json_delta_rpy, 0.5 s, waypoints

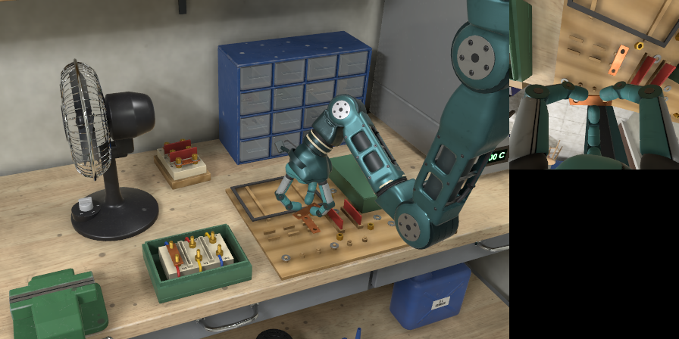R 403 -65 105, 0 -1 -100, -70 -72 1, 24, tips 0 -19 136, 16 9 136, -20 11 137. Base. Camera -69 836 833, 48 -70 -53, -82 -57 2

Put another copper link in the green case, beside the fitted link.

{"arm": {"position": {"x": 85.8, "y": 112.9, "z": -0.1}, "rotation": {"roll": 0.4, "pitch": -0.3, "yaw": 37.7}, "grip": 0.06, "thumb": {"thumb_x": 0.0, "thumb_y": 1.0, "thumb_z": -0.6}, "index": {"index_x": -2.1, "index_y": -1.3, "index_z": -1.3}, "middle": {"middle_x": 4.9, "middle_y": -2.9, "middle_z": -2.6}}, "base": {"forward": -0.1, "left": 0.0, "turn_left": 0.0}}
